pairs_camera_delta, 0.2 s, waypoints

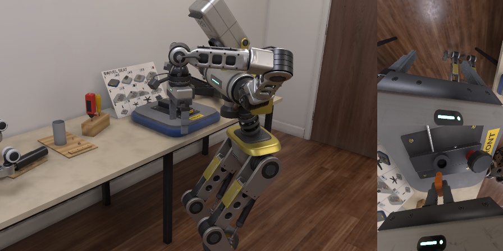R -103 -246 2297, -16 96 21, 79 25 -57, 13. L -31 -9 1191, -3 93 38, -31 -37 88, 110. Base. Camera 1528, 2 -93 -38

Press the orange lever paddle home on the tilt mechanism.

R: position x=+32 y=-23 z=+36 rotation rx=+0.0 ry=+1.4 rz=+0.5 grip=-13 | L: position x=+0 y=+0 z=+0 | base forward=+0 left=+0 turn_left=+0.0
